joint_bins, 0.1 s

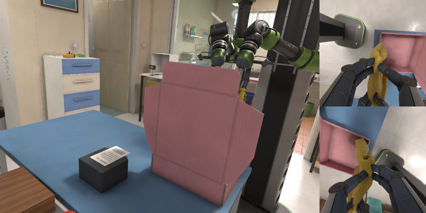R joints -12 -12 124 17 -75 155, 425 -119 1051, 0 0 -100, -79 -61 0, 2, tips 0 -17 144, 12 2 146, -12 2 147. L joints -44 -3 115 -30 -85 -133, 406 -15 1053, 0 -1 -100, 99 15 0, 3, tips 0 18 144, 12 -2 146, -12 -1 146. Torso joints 816. Base. Camera 1191 339 1188, -68 -68 -28, -73 68 8

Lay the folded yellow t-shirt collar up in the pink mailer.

128 128 128 128 128 128 0 128 128 128 128 128 128 128 128 128 128 128 128 128 128 128 0 128 128 128 128 128 128 128 128 128 128 128 128 128
